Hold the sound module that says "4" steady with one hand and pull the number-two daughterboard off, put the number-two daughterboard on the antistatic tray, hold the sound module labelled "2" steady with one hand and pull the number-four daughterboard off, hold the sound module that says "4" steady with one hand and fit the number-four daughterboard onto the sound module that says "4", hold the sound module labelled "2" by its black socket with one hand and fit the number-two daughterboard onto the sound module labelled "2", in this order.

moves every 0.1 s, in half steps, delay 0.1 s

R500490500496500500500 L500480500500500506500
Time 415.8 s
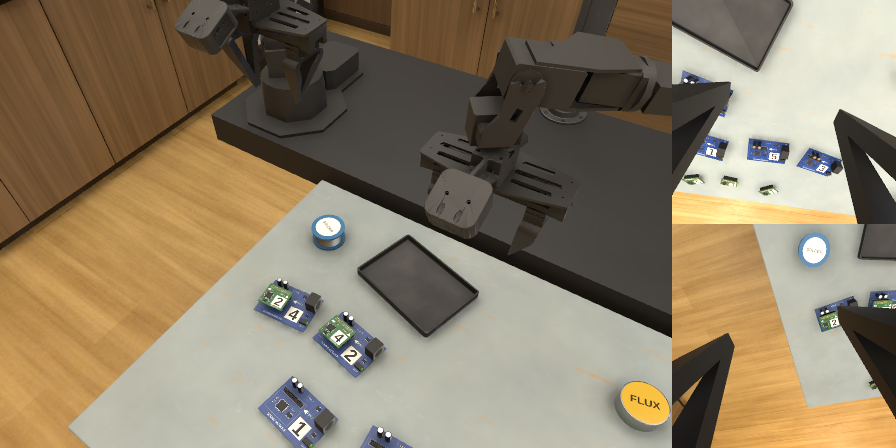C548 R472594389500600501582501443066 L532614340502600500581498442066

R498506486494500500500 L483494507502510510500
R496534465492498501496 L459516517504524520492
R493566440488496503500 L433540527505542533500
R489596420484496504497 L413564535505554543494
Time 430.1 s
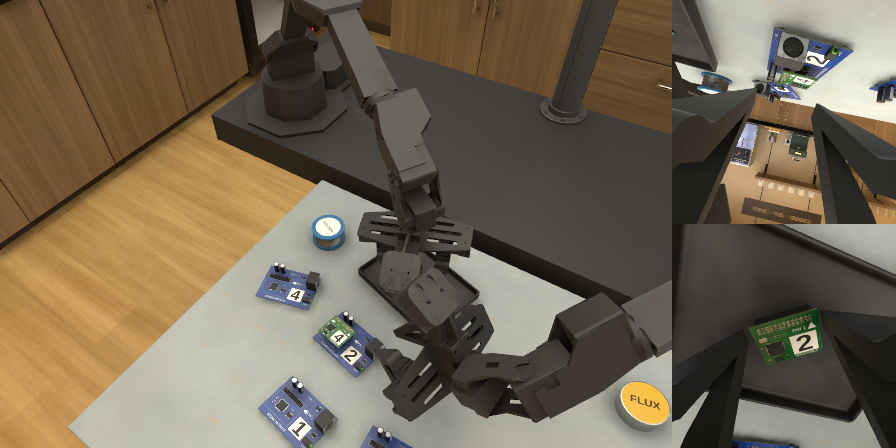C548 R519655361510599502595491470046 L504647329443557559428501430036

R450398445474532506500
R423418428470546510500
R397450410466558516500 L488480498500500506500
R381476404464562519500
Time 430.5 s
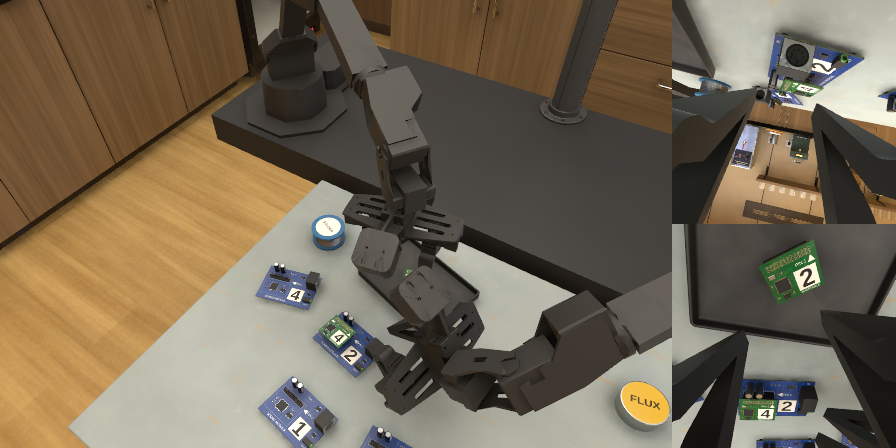C548 R509648354503600491587493451046 L503648331444557559428501430036

R386494417466556518500
R408508438474544515500
R441512461482528509500
R470508480
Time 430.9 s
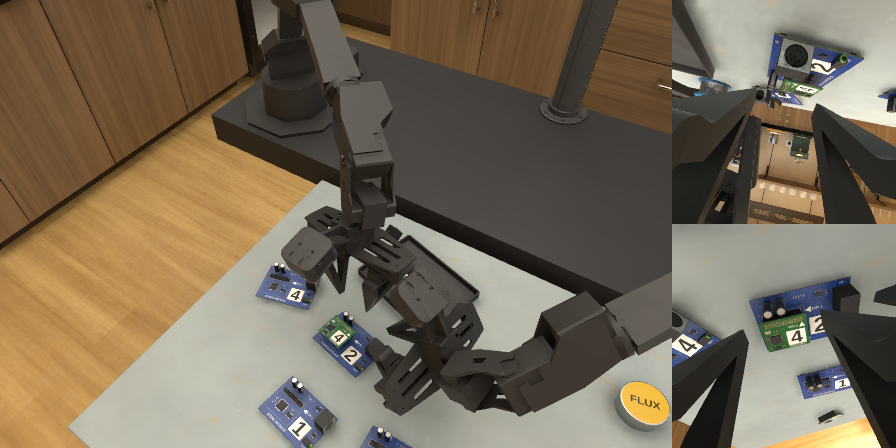C548 R493649343490597478570491429046 L503649331444557559428501431036

R489502489
hold
R498494494
hold
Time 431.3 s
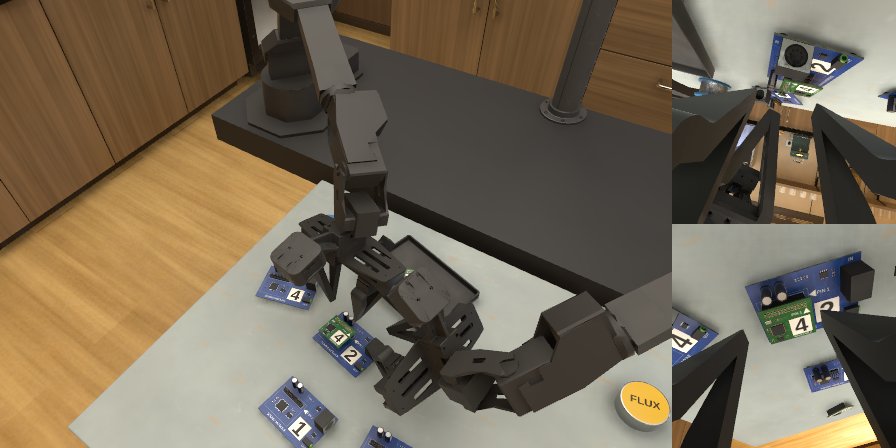C548 R492650342489597477569491428046 L503649331444557559428501431036

R498494494 L490480497
R496500491 L484486504
R495510487 L479496511
R494520481496502500500 L471506518500498504500
R495522476494502500500 L467514526500498504496
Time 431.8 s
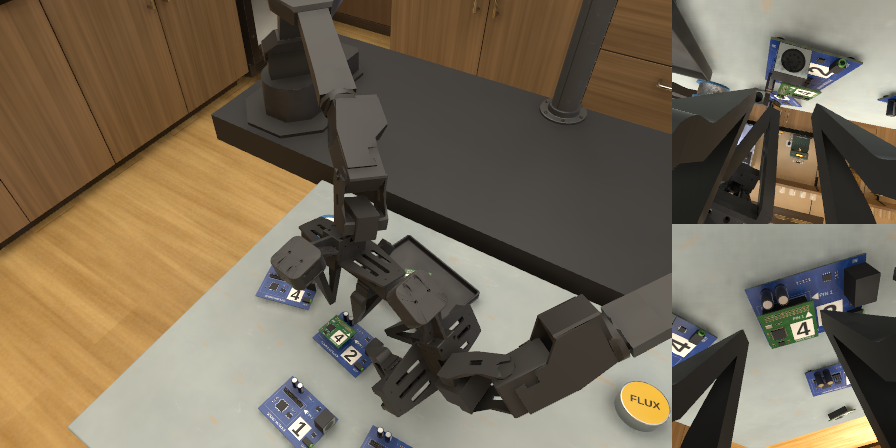C548 R491653342488597478569492428046 L501651331443557559428501430036

R496518474491502499500 L466516527
R496510474 L469512524
R497500477 L474500515
hold
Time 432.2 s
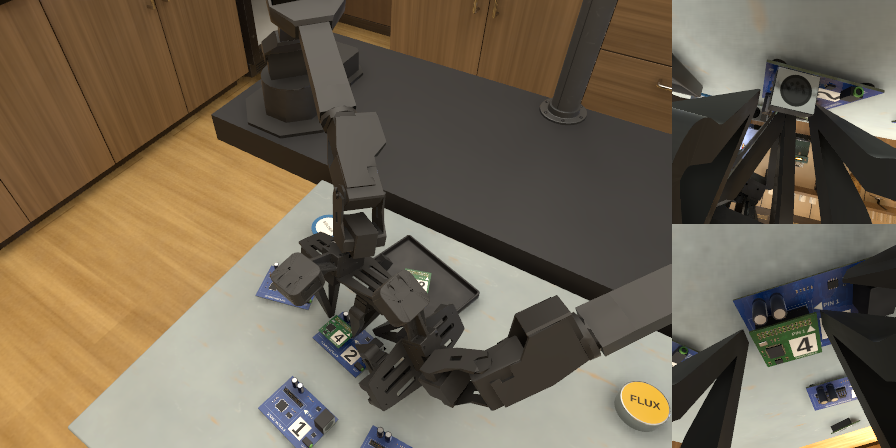C548 R491658340488597477568491428046 L498657336444558559428501430032

L485480500
L488478498502498506492
L488478498
hold
